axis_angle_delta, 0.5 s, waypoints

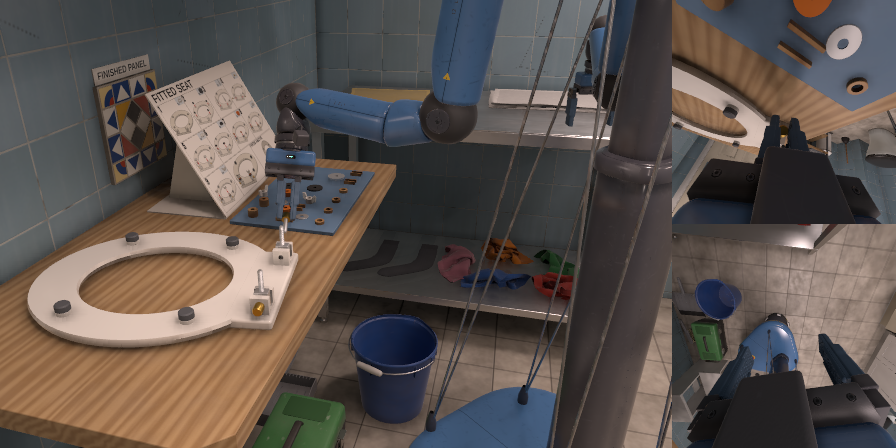R 270 -442 112, 0 0 -100, -57 -82 0, 94. L 323 441 59, -37 35 -86, -52 -84 -12, 14. Base. Camera -577 928 509, 75 -50 -42, -56 -83 -2

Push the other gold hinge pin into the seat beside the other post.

right position: 0.0 0.0 0.0
left position: -3.2 0.8 -1.4; rotation: 0.18 0.87 -0.45 18.2; gripper: 0.0
base: 0.0 0.0 0.0
